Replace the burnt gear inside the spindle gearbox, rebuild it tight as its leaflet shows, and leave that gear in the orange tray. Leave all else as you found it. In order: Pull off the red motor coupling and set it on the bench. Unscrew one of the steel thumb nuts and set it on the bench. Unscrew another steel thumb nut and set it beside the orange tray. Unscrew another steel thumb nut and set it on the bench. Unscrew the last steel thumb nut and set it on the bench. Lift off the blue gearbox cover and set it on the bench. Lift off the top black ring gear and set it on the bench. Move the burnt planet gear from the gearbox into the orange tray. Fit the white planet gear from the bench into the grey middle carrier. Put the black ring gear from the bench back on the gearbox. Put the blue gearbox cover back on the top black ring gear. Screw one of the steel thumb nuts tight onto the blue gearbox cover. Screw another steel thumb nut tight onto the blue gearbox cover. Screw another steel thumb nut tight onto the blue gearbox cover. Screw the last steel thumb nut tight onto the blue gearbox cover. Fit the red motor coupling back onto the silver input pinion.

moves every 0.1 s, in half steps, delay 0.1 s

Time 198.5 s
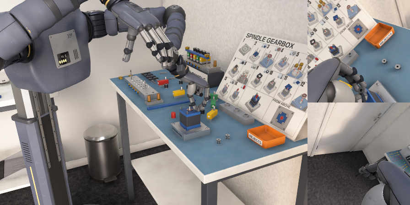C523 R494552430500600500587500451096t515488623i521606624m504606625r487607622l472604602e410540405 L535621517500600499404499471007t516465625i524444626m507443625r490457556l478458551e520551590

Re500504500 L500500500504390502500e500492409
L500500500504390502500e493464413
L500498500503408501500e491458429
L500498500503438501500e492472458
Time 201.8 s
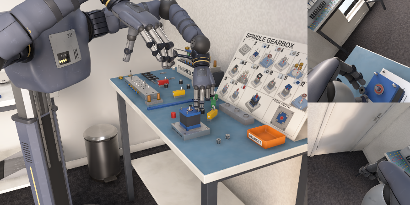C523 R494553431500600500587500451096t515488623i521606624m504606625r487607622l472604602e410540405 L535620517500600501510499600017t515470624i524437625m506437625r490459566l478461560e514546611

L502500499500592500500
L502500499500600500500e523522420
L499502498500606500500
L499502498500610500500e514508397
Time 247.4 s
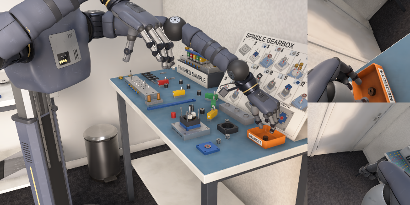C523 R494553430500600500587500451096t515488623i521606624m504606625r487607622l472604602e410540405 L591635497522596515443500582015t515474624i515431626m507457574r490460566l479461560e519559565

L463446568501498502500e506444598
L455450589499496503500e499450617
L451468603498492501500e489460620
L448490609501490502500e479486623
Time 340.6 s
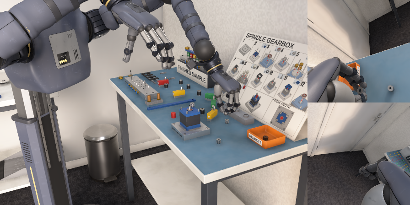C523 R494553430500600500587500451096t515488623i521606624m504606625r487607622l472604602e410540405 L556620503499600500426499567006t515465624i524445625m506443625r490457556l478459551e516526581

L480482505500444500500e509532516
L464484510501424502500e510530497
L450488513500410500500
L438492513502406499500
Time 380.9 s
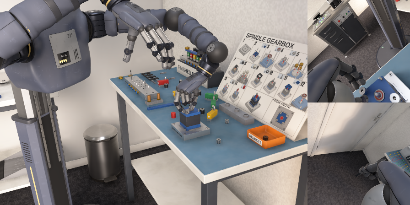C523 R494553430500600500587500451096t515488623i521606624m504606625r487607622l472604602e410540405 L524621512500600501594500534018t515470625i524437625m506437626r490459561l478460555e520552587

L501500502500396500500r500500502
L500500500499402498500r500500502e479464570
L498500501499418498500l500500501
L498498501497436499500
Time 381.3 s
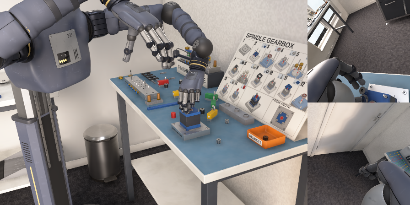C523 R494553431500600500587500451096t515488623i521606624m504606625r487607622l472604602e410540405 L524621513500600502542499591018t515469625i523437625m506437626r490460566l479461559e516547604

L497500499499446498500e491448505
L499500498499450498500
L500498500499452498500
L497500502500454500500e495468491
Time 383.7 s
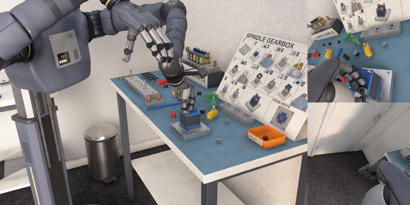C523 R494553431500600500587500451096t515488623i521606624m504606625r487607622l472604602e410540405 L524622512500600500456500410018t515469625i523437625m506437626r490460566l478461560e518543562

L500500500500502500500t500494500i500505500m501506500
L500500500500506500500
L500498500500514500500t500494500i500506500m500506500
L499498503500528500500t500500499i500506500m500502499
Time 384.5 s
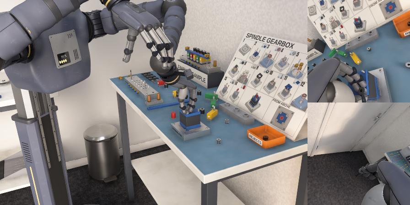C523 R494553430500600500587500451096t515488623i521606624m504606625r487607622l472604602e410540405 L524622512500600500420500440009t515466625i524442626m507442626r490460566l478461559e518540568

L501498502498606501500r500500497l501499497e497476583
L501500502498606501500t499487496i499506498r500500497e497496606
L501500502498606501500t498488496r500500497l500500498e492518613
L500500500498604501500i499506498r500500497l500500498e487528612
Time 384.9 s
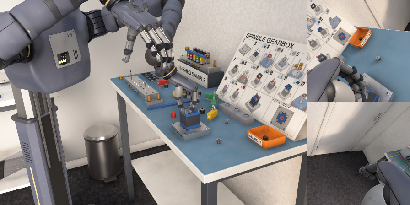C523 R494553430500600500587500451096t515488623i521606624m504606625r487607622l472604602e410540405 L524622512500600501401499517006t517464625i524442625m506444626r490460562l479460556e518536586

L500498500497598499500
L500500500498592501500t497489496r500499497l500499498
L500500500498578501500e486474531
L500498500498556501500
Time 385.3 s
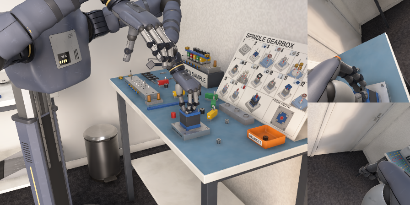C523 R494553431500600500587500451096t515488623i521606624m504606625r487607622l472604602e410540405 L524622513500600501440499580006t517463624i524442625m505443626r490460559l479460553e515538605

L499498498498542501500t496490497r499499499l500499498
L497500499498540501500
L500498500500538500500
L500498500502538499500t495489496r500499499e502506499
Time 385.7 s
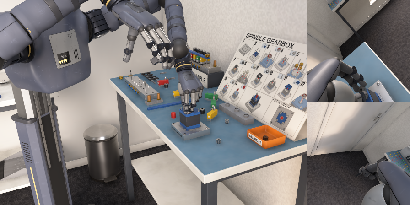C523 R494553431500600500587500451096t515488623i521606624m504606625r487607622l472604602e410540405 L524622513500600500474500597006t517463624i524442625m505444626r490458557l478458551e514531604

L499500498500542500500e507556524
L499500498498548501500e508580533
L500500500500552500500
L498500501500552500500
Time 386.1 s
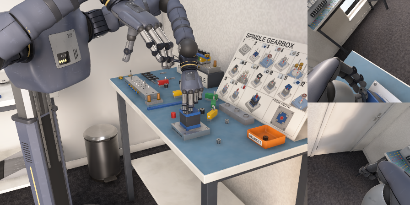C523 R494553431500600500587500451096t515488623i521606624m504606625r487607622l472604602e410540405 L524622513500600500505500600006t517464625i524442625m505445625r490458556l478458551e515539607

L497498499500562500500
L497500499500580500500
L497500499498594501500e517528439
L497500499500604500500
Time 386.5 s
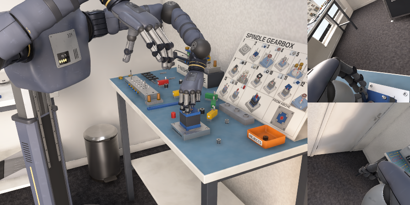C523 R494553430500600500587500451096t515488623i521606624m504606625r487607622l472604602e410540405 L524622513500600501552499586006t517464624i524441625m505445625r490458556l478458551e517550603

L497498499502608499500t494489496i498508497m501502498r500499500
L496500500500610500500e510508399
L497500502500610500500i498510496m501499500
L497500502502608499500m501497502e499496403
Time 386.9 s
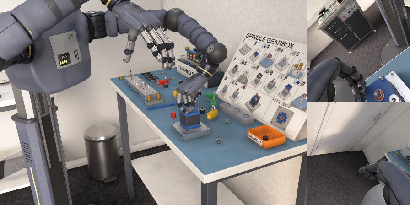C523 R494553430500600500587500451096t515488623i521606624m504606625r487607622l472604602e410540405 L525622512500600499597501523004t512463624i524440626m506448623r490457556l478458551e520553584

L499500503503608498500t502491497i498510497
L502500503503608498500t503490497
L504500502502596499500t506494499i499506498m499501499e490488448
L502498503500570500500t507494499m499502499
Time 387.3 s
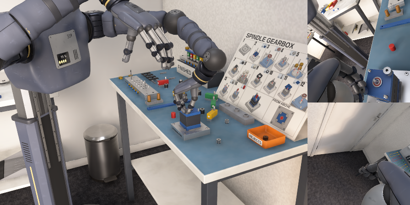C523 R493553430500600500587500451096t515488623i521606624m504606625r487607622l472604602e410540405 L524622512499600500583500444004t509462623i524442625m507445625r490457556l478458551e519553565

L502498503500540500500t505492498i499507498m500502499
L502500503501516497500t504490497i498508497
L502500503501504497500t504488496i498509497
hold
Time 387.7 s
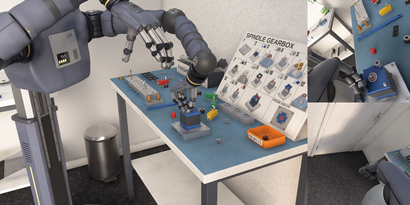C523 R493553430500600500587500451096t515488623i521606624m504606625r487607622l472604602e410540405 L524621512500600500557500418005t513464624i524441626m506447624r490457556l478458551e518551561

hold
Lt502493498i499506498
Lt500499500i500501500
Lt500501500i500499500m500499500
Lt500502500i500497500m500497500
Lt500503500i500496500m500495500
Lt501506500i500494500m500490501r500501501l500501501
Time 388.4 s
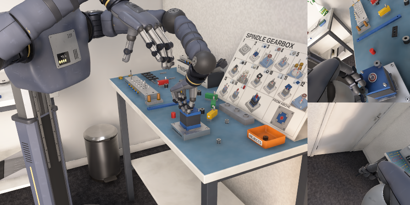C523 R494553430500600500587500451096t515488623i521606624m504606625r487607622l472604602e410540405 L524621512500600500557500418008t512467625i524440626m506447624r490457556l478458551e518551561

Lt502506500i500496500m500488501r500500503
Lt502503500m500492501r500501504l500501504
L499500498m500497501r500501503
Lt501500500r500503504l501501506
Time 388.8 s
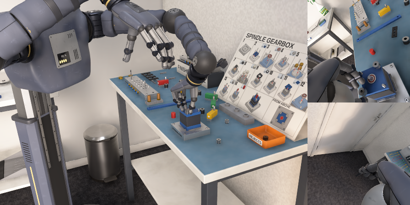C523 R494553431500600500587500451096t515488623i521606624m504606625r487607622l472604602e410540405 L524622513500600500558500418023t514472625i524434626m506434625r490458559l478459552e518551561

Lr500502504l500500503
L500498500r500502503l500500503
L500494500r500500502
L500484500r500500502
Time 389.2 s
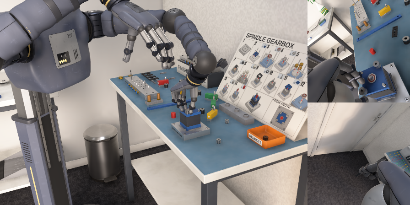C523 R494553430500600500587500451096t515488623i521606624m504606625r487607622l472604602e410540405 L524621512500600500558500418023t515472625i524434626m506434625r490460564l478460558e518551561

L503478498500490500500
L513474490500466500500r500499501l501501501e499488498
L527476482500442500500
L539484475500424500500
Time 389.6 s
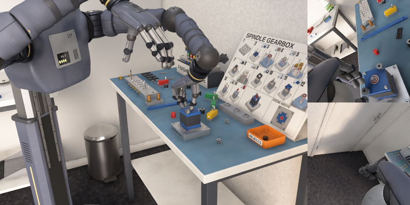C523 R494553430500600500587500451096t515488623i521606624m504606625r487607622l472604602e410540405 L525617511500600500567500426023t515472625i524434626m506434625r490460566l478460559e518549561

L547494470500416500500
L551498468500414500500e498516492
L549502469499412498500e500512500
L547504470499412498500e502510511
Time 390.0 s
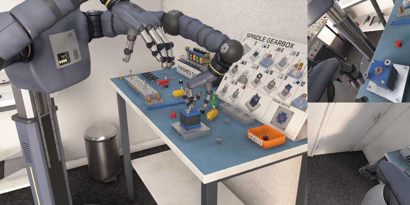C523 R494553430500600500587500451096t515488623i521606624m504606625r487607622l472604602e410540405 L535615505499600501598501478023t515472625i524434626m506434625r490460566l479461559e518553559

L544508472499412498500e506512522
L540516477499412498500e509512543
L533522481499412498500e513508557
L526530485499414498500e510500568
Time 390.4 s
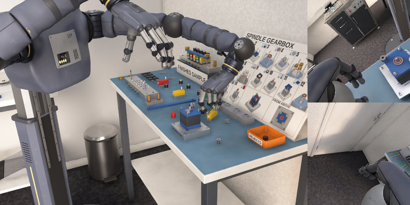C523 R494553430500600500587500451096t515488623i521606624m504606625r487607622l472604602e410540405 L545617499500600501590500544023t515472625i524434626m506434625r490460566l479461559e519555563

L519538489499414498500
L511544491499412498500
L504550495498414497500e503494565
L502552499498418497500e500480548
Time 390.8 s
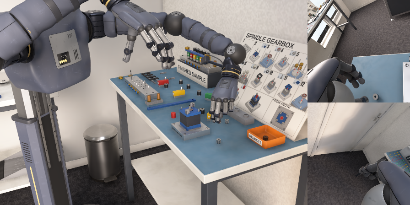C523 R494553430500600500587500451096t515488623i521606624m504606625r487607622l472604602e410540405 L550625496499600502543499590023t515472625i524434626m506434625r490460566l479461559e520556578

Re500498500 L498546501497430499500e500470523
L496534500497450499500
L496524500499468498500
L497512499499484498500
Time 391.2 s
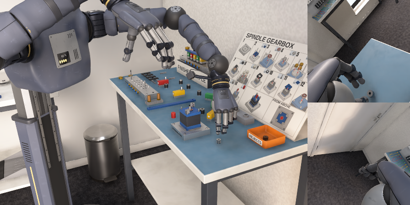C523 R494553431500600500587500451096t515488623i521606624m504606625r487607622l472604602e410540405 L550634495499600500492500600023t515472625i524434626m506434625r490460566l479461559e520551583

hold
hold
hold
hold
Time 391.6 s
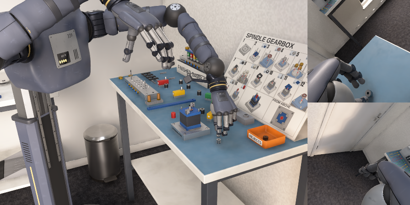C523 R494553430500600500587500451096t515488623i521606624m504606625r487607622l472604602e410540405 L550636495500600500484500599023t515472625i524434626m506434625r490460566l479461559e520549582

L500518500
L500536500
L500538500
L501528502
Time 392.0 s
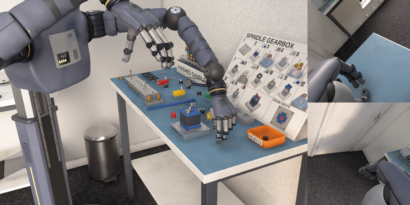C523 R494553430500600500587500451096t515488623i521606624m504606625r487607622l472604602e410540405 L550641495500600500485500599023t515472625i524434626m506434625r490460566l479461559e520552582

L499516503
hold
L500500500
hold
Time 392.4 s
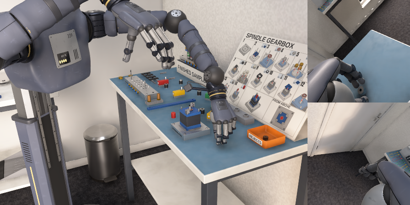C523 R494553430500600500587500451096t515488623i521606624m504606625r487607622l472604602e410540405 L550644495500600500485500599023t515472625i524434626m506434625r490460566l479461559e520555581

Lt500495500i500505500m500504500
Lt500494500i500506500m500505500
Li500506500m500505500
Lt500495500i500506500m500505500
Lt500495500i500506500m500505500
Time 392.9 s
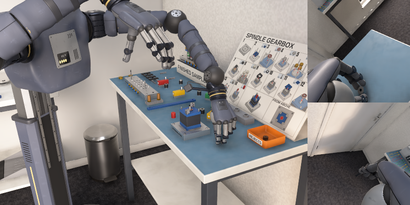C523 R494553430500600500587500451096t515488623i521606624m504606625r487607622l472604602e410540405 L550644495500600500485500599013t515467625i524440626m506439626r490460566l479461559e520555581

Lt500497500m500506500
Lt501496499i499503499m500502499
Lt501492497i499504498m500502498r500500499l500500499
Lt501487495i499506497m500504497r500500497l500500497
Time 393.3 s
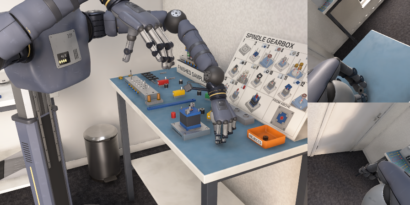C523 R494553430500600500587500451096t515488623i521606624m504606625r487607622l472604602e410540405 L550644495500600500485500599008t515466625i524443626m506443626r490460566l479461559e520555581

Ll501500497
L500498500r500500497
L500486500m499505498r500500497l501499498
L500470500500498500500t502489497l500500498
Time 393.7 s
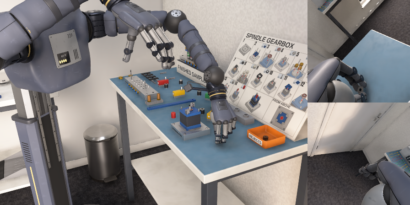C523 R494553430500600500587500451096t515488623i521606624m504606625r487607622l472604602e410540405 L550644495500600500485500599007t515464624i524443626m507442625r490460563l479461557e520555581

L499458498502478499500r500500497l500500498e497428483
L496452498501458502500l500500498e488378447
L498454501500458500500r500499497l500499498e482390446
L499466503502468499500e485436474
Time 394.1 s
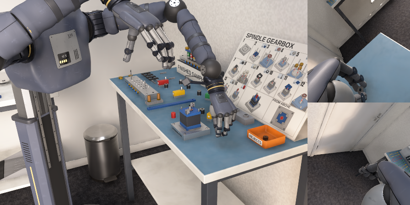C523 R494553431500600500587500451096t515488623i521606624m504606625r487607622l472604602e410540405 L550636495500600500469500595006t515464624i524443625m506442625r491460559l479460554e519539577

L498478501501474502500e491470493
L501480502501476502500i498507498r499499498l500499499e495480499
L501478502500476500500e497486506
L499476498500476500500e500496516
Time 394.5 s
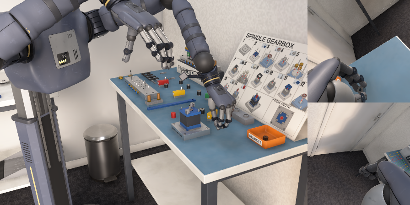C523 R494553430500600500587500451096t515488623i521606624m504606625r487607622l472604602e410540405 L550630496500600501450499586006t515464624i524443626m506442625r490459557l479459552e517530573

L497476499500476500500m500505497r500498499l500499499e501502522
L497478499500478500500e503508521
L496476505500470500500e504514527
L486466515500444500500e505518532
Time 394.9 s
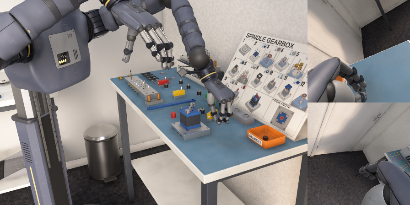C523 R494553430500600500587500451096t515488623i521606624m504606625r487607622l472604602e410540405 L549625496500600500435500576006t515464624i524443626m506442625r490457556l478458551e517530578

L475456524500420500500e506528526
L457462537502408499500e505522509
L441478550502404499500e502504487
L432490558502402499500e500494468
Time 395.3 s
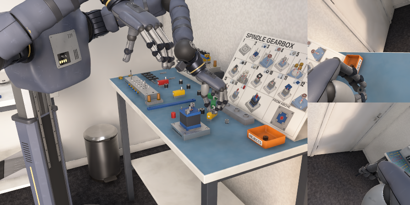C523 R494553431500600500587500451096t515488623i521606624m504606625r487607622l472604602e410540405 L544617501500600500405500531006t515464624i524443626m506442625r490457556l478458551e518534583

L428498563503402501500e499496463
L426502564502404503500e499504463
L428504563502408503500e499500470
L442508552504424502500e499502475
